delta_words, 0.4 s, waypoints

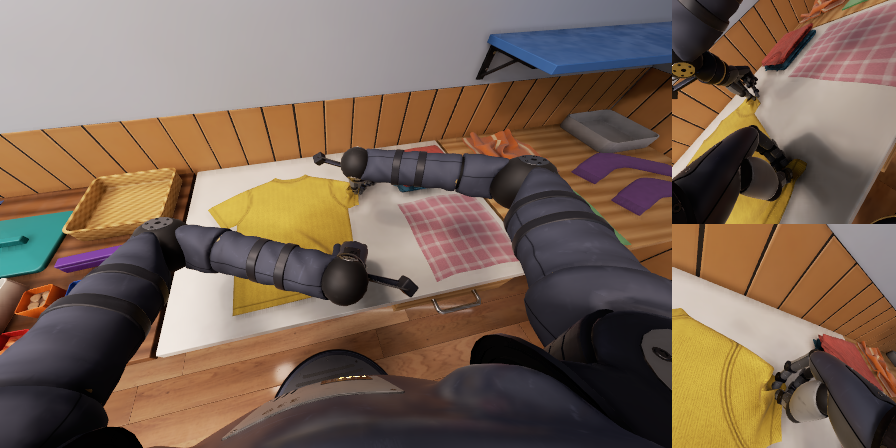R 68 520 520, 0 100 1, 34 -1 94, 0, tips 18 46 121, 28 55 124, 3 50 121, -10 41 57, -22 42 52. L 48 519 238, 1 100 1, -18 1 -98, 0, tips 16 -44 122, 17 -59 124, 5 -53 123, -10 -43 56, -22 -42 51. Base. Head -11 53. Camera 1334, 0 80 60, 100 0 0

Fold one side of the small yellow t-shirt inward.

R down 5 tipnear 1t503531480i492484493m503490494r500500500l500500500 L left 1 down 3 away 1 tipleft 1t505468481i503520491m500514492r500500500l500500500 B500500500
